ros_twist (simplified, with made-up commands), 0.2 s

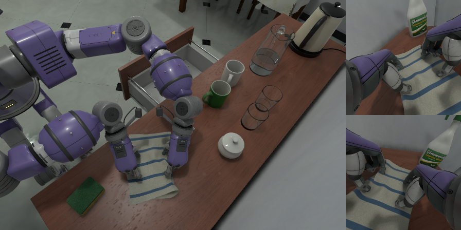R 535 208 855, 17 23 -96, 82 -57 1, 37, tips 15 11 124, 15 83 125, 6 43 74, -10 40 66. L 590 282 856, -17 -22 -96, -78 62 0, 36, tips 15 -11 124, 15 -82 125, 6 -43 75, -10 -40 66. Camera 728 101 1545, -32 41 -85, 70 71 8

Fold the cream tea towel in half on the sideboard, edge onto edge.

right_twist: {linear: {x: -0.001, y: -0.001, z: -0.006}, angular: {x: 0.00, y: 0.00, z: 0.00}}
right_gripper: {position: 0.031}
right_thumb: {thumb_x: 0.000, thumb_y: 0.026, thumb_z: -0.003}
right_index: {index_x: 0.001, index_y: -0.026, index_z: 0.000}
right_middle: {middle_x: 0.000, middle_y: 0.000, middle_z: 0.000}
right_ring: {ring_x: 0.000, ring_y: 0.000, ring_z: 0.000}
left_twist: {linear: {x: -0.004, y: -0.003, z: -0.003}, angular: {x: 0.00, y: 0.00, z: 0.00}}
left_gripper: {position: 0.032}
left_thumb: {thumb_x: 0.003, thumb_y: -0.026, thumb_z: 0.003}
left_index: {index_x: 0.000, index_y: 0.028, index_z: 0.000}
left_middle: {middle_x: 0.000, middle_y: 0.000, middle_z: 0.000}
left_ring: {ring_x: 0.000, ring_y: 0.000, ring_z: 0.000}
